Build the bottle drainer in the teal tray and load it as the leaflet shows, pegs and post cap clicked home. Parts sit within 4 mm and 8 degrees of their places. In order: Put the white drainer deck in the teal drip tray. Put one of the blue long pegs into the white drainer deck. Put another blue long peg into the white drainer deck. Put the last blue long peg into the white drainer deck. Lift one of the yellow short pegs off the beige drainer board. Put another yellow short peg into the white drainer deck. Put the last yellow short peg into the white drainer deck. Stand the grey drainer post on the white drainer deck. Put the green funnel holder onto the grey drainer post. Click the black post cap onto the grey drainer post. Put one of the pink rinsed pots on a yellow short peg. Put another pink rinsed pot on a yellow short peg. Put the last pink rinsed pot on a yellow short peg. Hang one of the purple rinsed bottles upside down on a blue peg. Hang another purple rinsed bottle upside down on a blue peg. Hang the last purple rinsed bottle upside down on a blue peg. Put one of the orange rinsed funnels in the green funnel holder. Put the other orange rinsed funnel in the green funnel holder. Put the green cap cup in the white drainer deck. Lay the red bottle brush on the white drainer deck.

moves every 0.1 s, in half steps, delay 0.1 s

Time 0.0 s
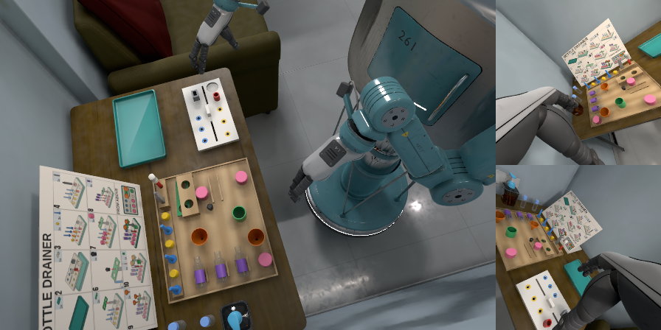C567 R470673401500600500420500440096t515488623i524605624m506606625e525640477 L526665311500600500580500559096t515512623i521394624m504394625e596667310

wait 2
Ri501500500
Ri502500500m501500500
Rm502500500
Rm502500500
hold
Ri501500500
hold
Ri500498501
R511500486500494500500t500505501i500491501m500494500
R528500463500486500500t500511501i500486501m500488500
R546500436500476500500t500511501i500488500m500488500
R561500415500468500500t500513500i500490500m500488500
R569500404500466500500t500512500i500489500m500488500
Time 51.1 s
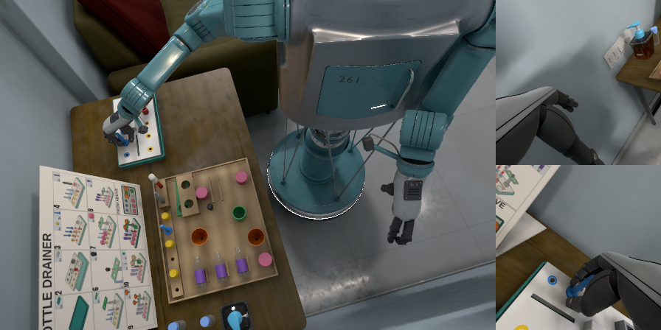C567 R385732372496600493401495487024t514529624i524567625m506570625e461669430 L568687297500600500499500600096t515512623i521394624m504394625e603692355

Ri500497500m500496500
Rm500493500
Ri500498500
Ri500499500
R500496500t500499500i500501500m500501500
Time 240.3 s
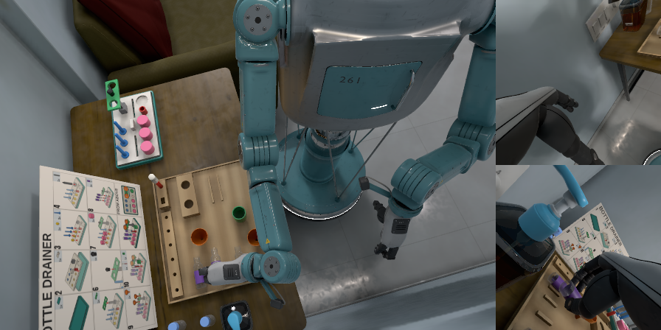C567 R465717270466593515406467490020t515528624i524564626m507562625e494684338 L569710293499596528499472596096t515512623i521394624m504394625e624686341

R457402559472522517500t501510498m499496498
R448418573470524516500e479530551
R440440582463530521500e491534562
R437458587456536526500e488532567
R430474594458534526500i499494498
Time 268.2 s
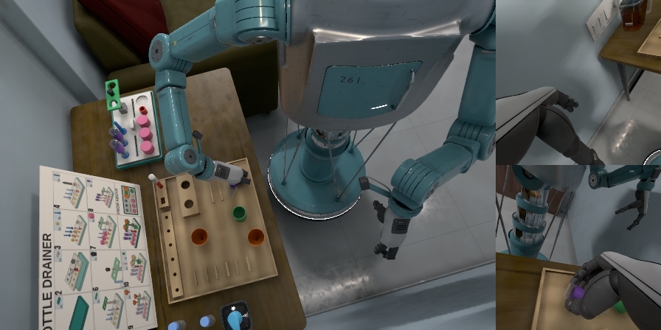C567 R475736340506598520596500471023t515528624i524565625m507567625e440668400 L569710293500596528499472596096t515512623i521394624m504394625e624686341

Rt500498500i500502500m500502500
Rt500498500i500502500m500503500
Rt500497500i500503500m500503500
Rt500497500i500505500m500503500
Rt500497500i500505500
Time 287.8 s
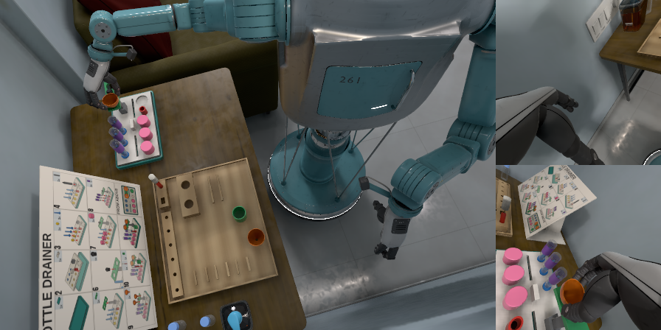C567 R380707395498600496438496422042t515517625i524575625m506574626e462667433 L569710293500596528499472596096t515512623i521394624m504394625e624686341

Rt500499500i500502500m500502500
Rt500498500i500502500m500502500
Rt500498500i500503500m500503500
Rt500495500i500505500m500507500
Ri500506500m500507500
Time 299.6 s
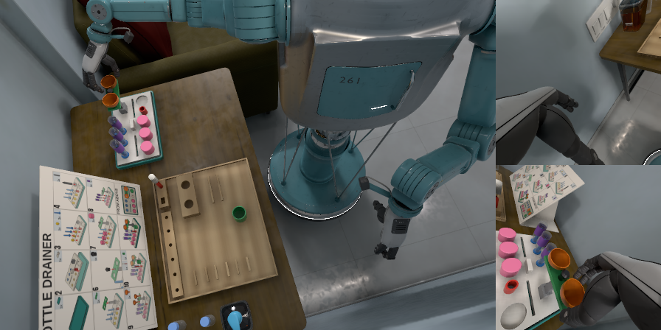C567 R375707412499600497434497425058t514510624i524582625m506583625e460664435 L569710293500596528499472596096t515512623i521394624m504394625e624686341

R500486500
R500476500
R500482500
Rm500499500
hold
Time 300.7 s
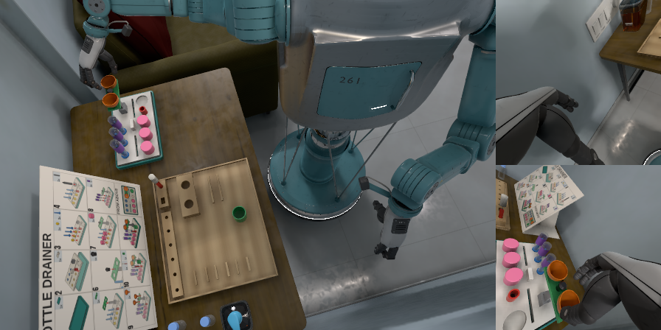C567 R381698406499600497437497422053t515513624i523581625m506581625e464662438 L569710293500596528499472596096t515512623i521394624m504394625e624686341

R583502417500472500500t500499500
R585510415500456500500t500499500
R585516415500456498500
R585518415500462498500
R585520415500468498500
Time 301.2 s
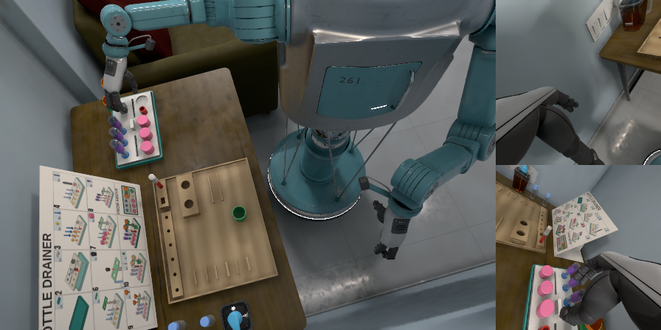C567 R403700384499600498464498407052t515513624i523580625m506580625e472668438 L569710293500596528499472596096t515512623i521394624m504394625e624686341

R587520416498472498500
R587520414498472500500
R585520415500472500500
R585518415500472500500e505526476
R585518415500472498500
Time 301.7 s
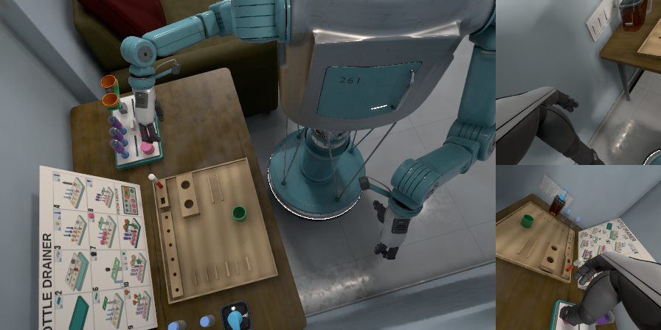C567 R427705362499600499490499401052t515513624i523580625m506580625e476674435 L569710293500596528499472596096t515512623i521394624m504394625e624686341

R585518413500474498500
R585518415500474500500
R585518415500472500500
R585520415500472498500
R585520415500470498500e479530443
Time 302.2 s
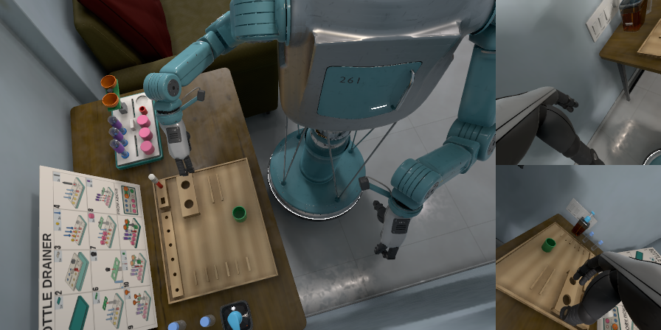C567 R450711339500600500515500401052t515513624i523580625m506580625e472681425 L569710293500596528499472596096t515512623i521394624m504394625e624686341

R585520415498466500500e479530434
R584522417500460500500e470526428
R582526421500458500500e469524422
R577532426500470498500
R569536435500484498500
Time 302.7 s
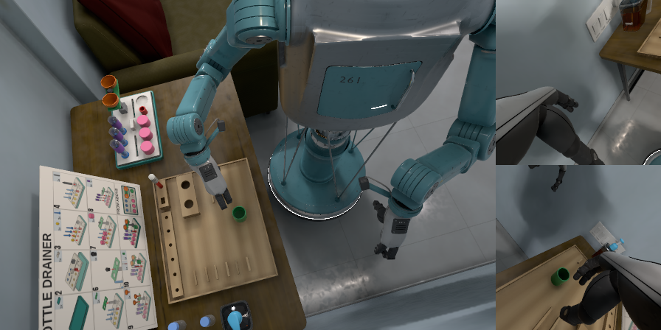C567 R472718318500600501546501411052t515513624i523580625m506580625e466688405 L569710293500596528499472596096t515512623i521394624m504394625e624686341

R549538453498492500500
R528536471498494500500
R513522486
R505508497
hold
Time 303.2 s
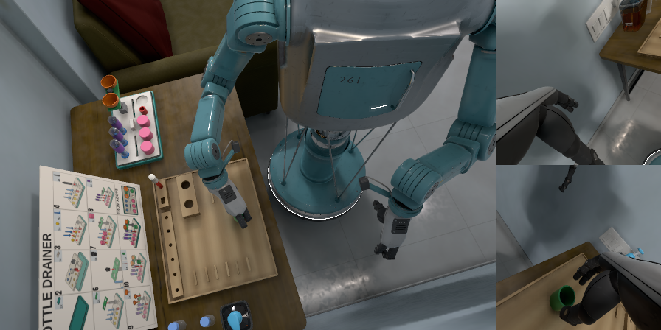C567 R479725310500600500550500413052t515513624i523580625m506580625e468691399 L569710293500596528499472596096t515512623i521394624m504394625e624686341

R500500502500500500500
R500502500
R498516498
R498530498
R498534500
R500530500
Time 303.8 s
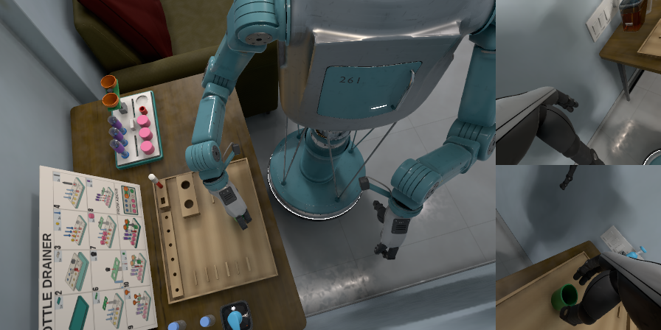C567 R479729310500600500550500413052t515513624i523580625m506580625e469691400 L569710293500596528499472596096t515512623i521394624m504394625e624686341

R500518500
hold
hold
hold
Rt500505500i500495500m500495500
hold
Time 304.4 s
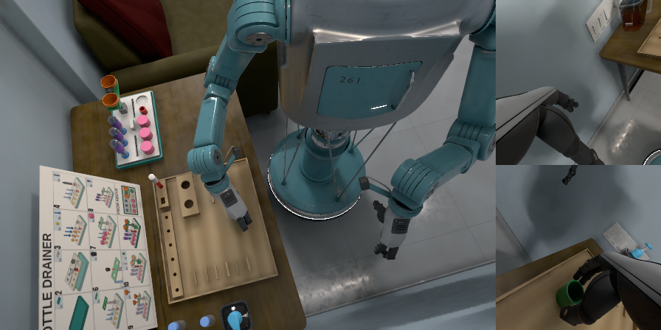C567 R479732310500600500550500413051t515514624i523579625m506579625e469691400 L569710293500596528499472596096t515512623i521394624m504394625e624686341

Rt500505500i500495500m500495500
Rt500504500i500495500m500495500
Rt500504500i500495500m500495500
Rt500504500i500495500m500495500
Rt500504500i500495500m500495500
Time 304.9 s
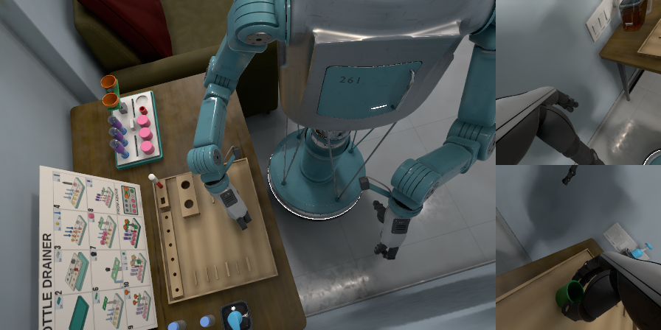C567 R479732310500600500550500413036t515520625i523571626m506571625e469691400 L569710293500596528499472596096t515512623i521394624m504394625e624686341

Rt499500500i500497500m500498500
Rt500504499
Rt500509498i500497499m500498499
R497490504
R494472507t501509499i500496499m500496499e497498504
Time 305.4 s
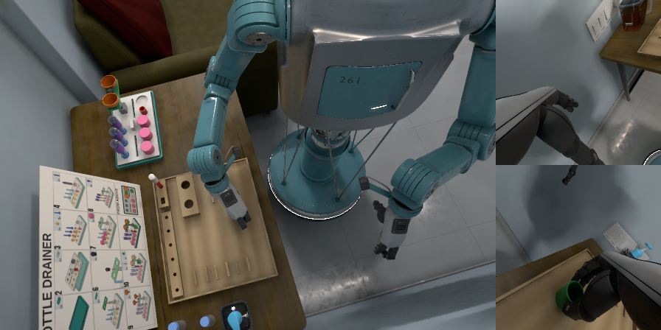C567 R479731310500600500550500413034t515521624i524570626m506571625e469691400 L569710293500596528499472596096t515512623i521394624m504394625e624686341

R479460524500502500500i499495499m500495499
R454458554
R433462578500506500500
R422470592500512500500e496460587
R419478598500514500500e510458588
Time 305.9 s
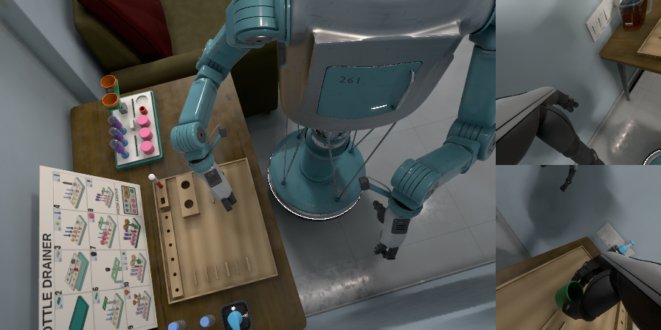C567 R466721326500600500546500411034t515521625i524570625m506570625e466684414 L569710293500596528499472596096t515512623i521394624m504394625e624686341

R418486599500514500500e516456581
R416488599500512500500e516456571
R416490599502512500500e514458560
R416490599502510500500e512460550
R418490599502510500500
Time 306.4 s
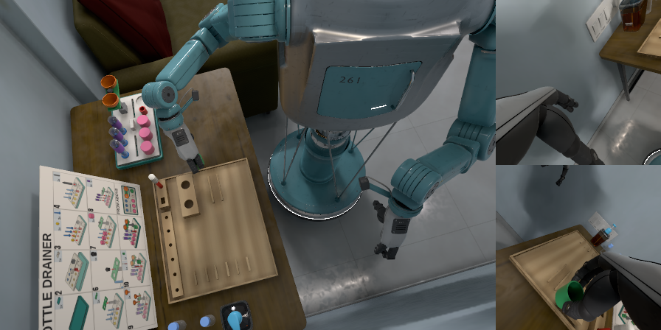C567 R443717352500600500536499407034t515521625i524570625m506570625e470673433 L569710293499596528499472596096t515512623i521394624m504394625e624686341

R416490599500510500500
R416490599500510500500
R417490597502510500500
R419490598502510500500
R418490599502512500500
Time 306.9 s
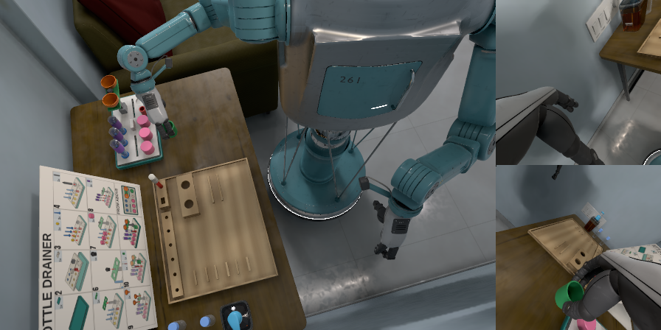C567 R421714379501600499527499404034t515521625i524570625m506570625e470664440 L569710293500596528499472596096t515512623i521394624m504394625e624686341

R416492599502512500500
R416496599502514500500e470498486
R416504599502516500500e464500478
R424518590502514500500
R432532580502508500500
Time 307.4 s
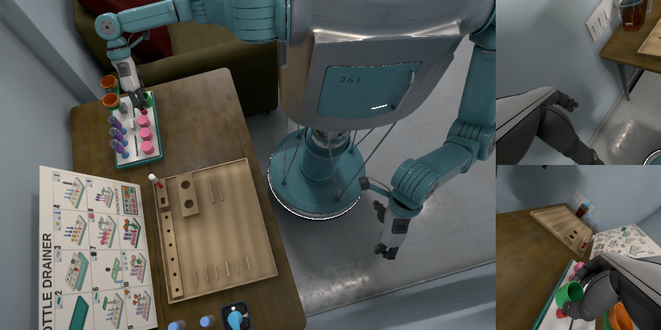C567 R399715405501600499514499401034t515521625i524570625m506570625e461661437 L569710293499596528499472596096t515512623i521394624m504394625e624686341

R451544559502504500500
R473548531502504500500
R490538510
R498518502
R500506500
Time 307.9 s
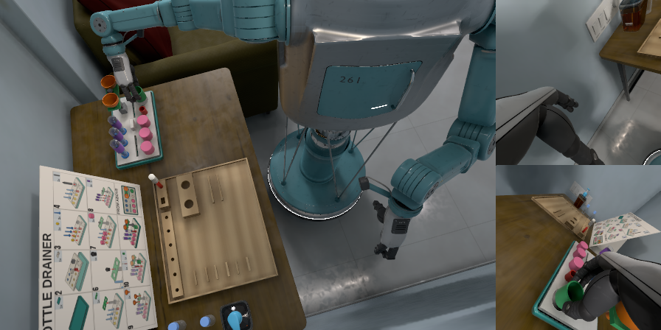C567 R392724413501600499511499401034t515521625i524570625m506570625e452660430 L569710293500596528499472596096t515512623i521394624m504394625e624686342

R500502500502500500500
hold
R500502498
R500508498500500502500
R500514498498500502500
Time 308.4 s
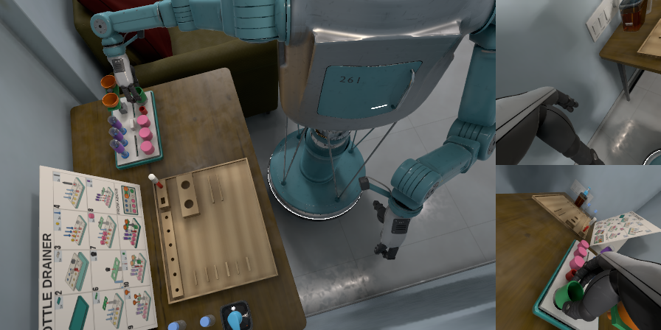C567 R392725413500600500511499401034t515521625i524570625m506570625e453661430 L569710293500596528499472596096t515512623i521394624m504394625e624686342

R500516500498500502500
R500516500
R500514500
R498508498
hold
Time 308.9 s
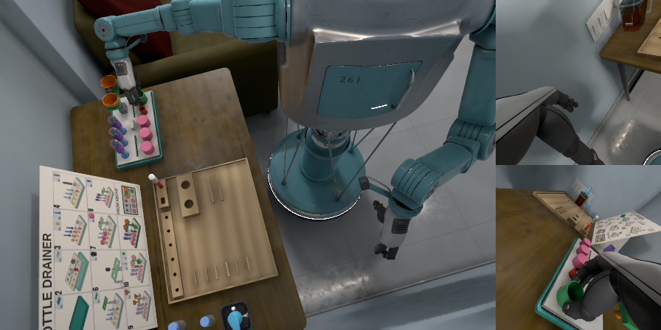C567 R392728413500600498511498401033t516521625i524570625m506570625e452662429 L569710293500596528499472596096t515512623i521394624m504394625e624686342

R500502500
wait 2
Rt500504499i500498499m500498499
Rt500499500i500499500m500499500
Ri500501500m500501500
Rt500499500i500502500m500502500
Rt500498500i500503500m500503500
Rt500497500i500503500m500503500
Rt500497500i500505500m500505500
R500500500t500499500
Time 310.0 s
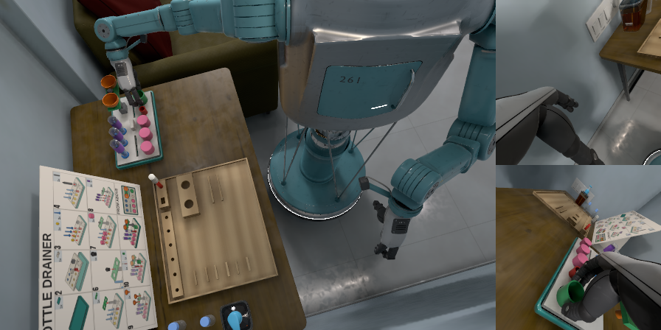C567 R392728413500600498511499401041t515518625i524573625m506573625e452662429 L569710293500596528499472596096t515512623i521394624m504394625e624686342

hold
hold
R500490500
R500470500
R500468500
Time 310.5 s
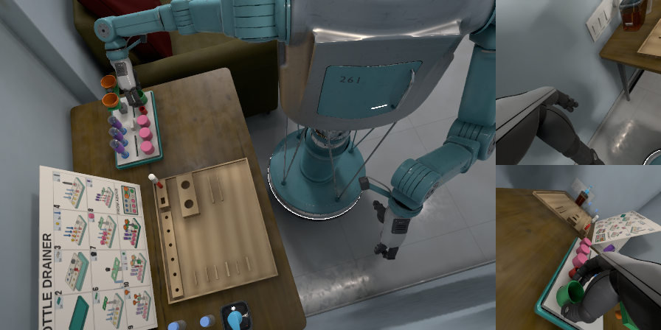C567 R392727413500600499511499401045t515517625i524577625m506577625e453661430 L569710293500596528499472596096t515512623i521394624m504394625e624686342

R500482500
hold
hold
hold
R505476487t500506500i500495500m500495500
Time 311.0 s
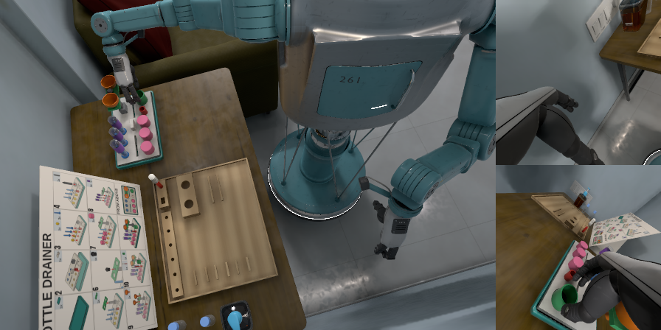C567 R392723413500600499511499401045t515517625i524577625m506577625e453661431 L569710293500596528499472596096t515512623i521394624m504394625e624686342

R510452469
R521446437i500495500m500495500
R530454406t500504499i500498499m500498499
R535464389t500501500i500499500m500499500
R536470385500500500500
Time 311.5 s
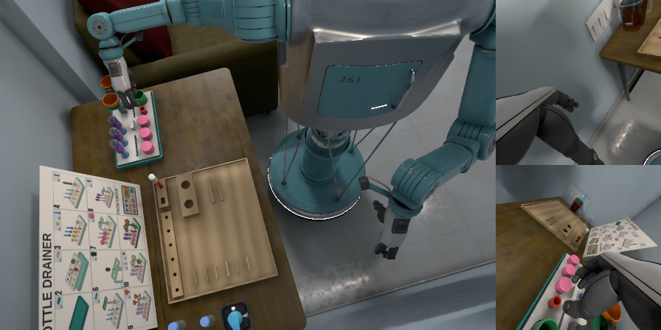C567 R398712394499600499511499401032t516524624i524571625m506571625e460662435 L569710293500596528499472596096t515512623i521394624m504394625e624686342

R538476383
R537478381
R537480381
R536480383500500498500
R538484383
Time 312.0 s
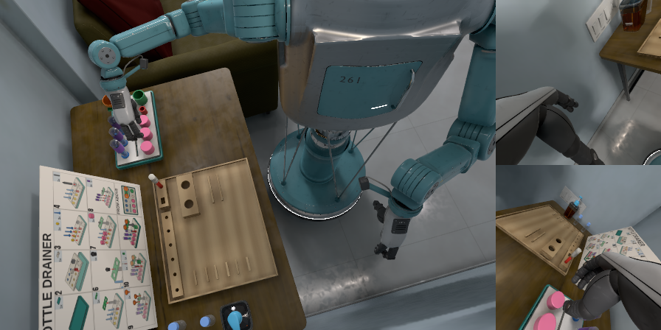C567 R408706363500600500511500401033t515523624i524571625m506571625e457666430 L569710293500596528499472596096t515512623i521394624m504394625e624686342

R538488383
R535494391
R530502402
R523516427
R516524454
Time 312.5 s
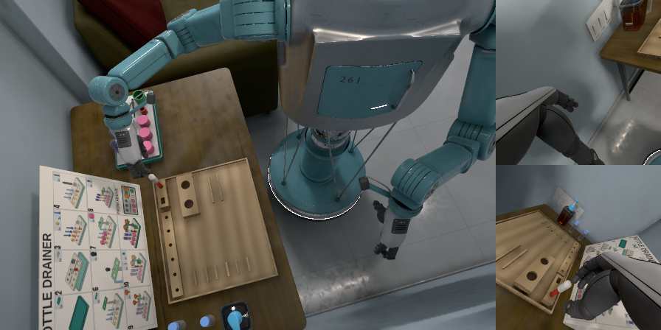C567 R417706336500600501511501401033t515523624i524571625m506571625e449669418 L569710293500596528499472596096t515512623i521394624m504394625e624686342

R508518479
hold
R500502500
hold
R500504500
R500524502500502500500
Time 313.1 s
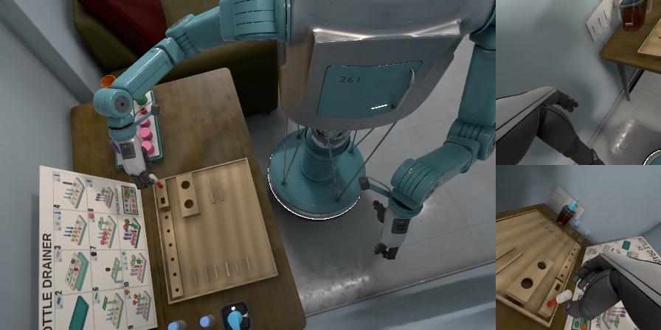C567 R418708333500600500511500401033t515523624i524571625m506571625e449670416 L569710293500596528499472596096t515512623i521394624m504394625e624686342

R500548502
R500564500
R500570500500500502500
R502562500
R502548500
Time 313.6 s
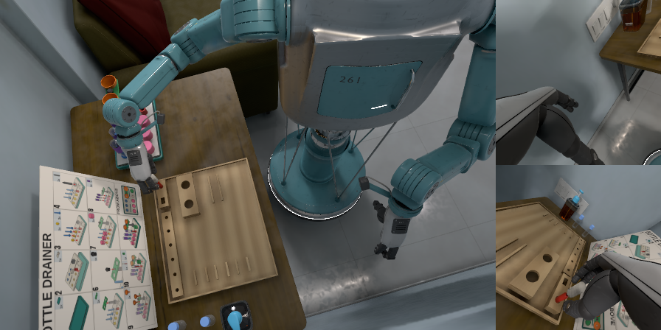C567 R418722333500600500510500401033t515523624i524571625m506571625e453675415 L569710293500596528499472596096t515512623i521394624m504394625e624686342

R500528500
hold
hold
hold
Rt500505500i500495500m500495500
hold
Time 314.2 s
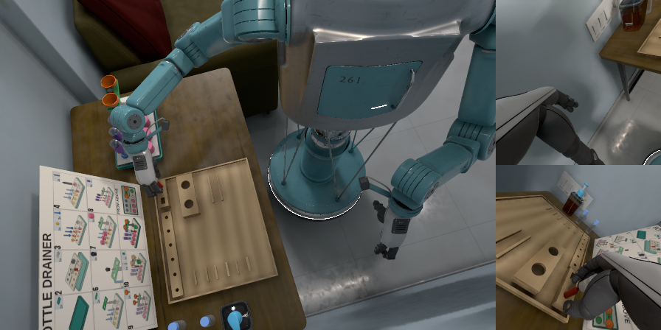C567 R418727333500600500510500401031t516524625i524570625m506570625e454676415 L569710293500596528499472596096t515512623i521394624m504394625e624686342

Rt500505500i500495500m500495500
Rt500505500i500495500m500495500
Rt499504500i500495500m500495500
Rt499504500i500495500m500495500
Rt500505500i500495500m500495500
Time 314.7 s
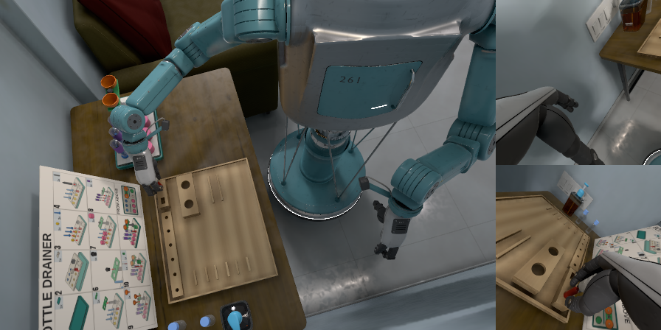C567 R418727333500600500510500401015t515531625i524562625m506562626e454676415 L569710293500596528499472596096t515512623i521394624m504394625e624686342

Rt500505500i500495500m500495500
Rt500505500i500495500m500495500
Rt500505500i500494500m500494500
Rt500501500i500494500m500494500
Rt500503499i499498499m500499499
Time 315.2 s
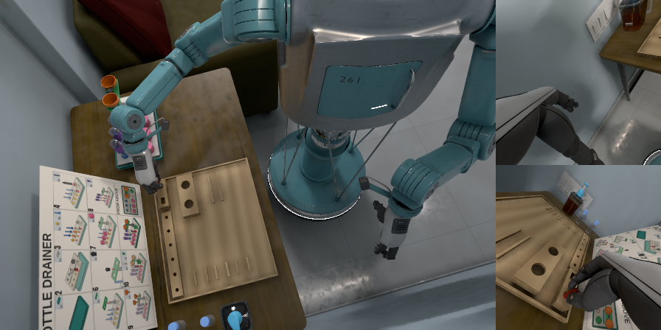C567 R418727333499600500510500401005t515536625i524555626m506555626e454676415 L569710293500596528499472596096t515512623i521394624m504394625e624686342

Rt501508497i499498498m500498497
Rt501513496i499497498m500497497
R500492500i499496498
R500476500i499495498m500495498
R500464500i498494498
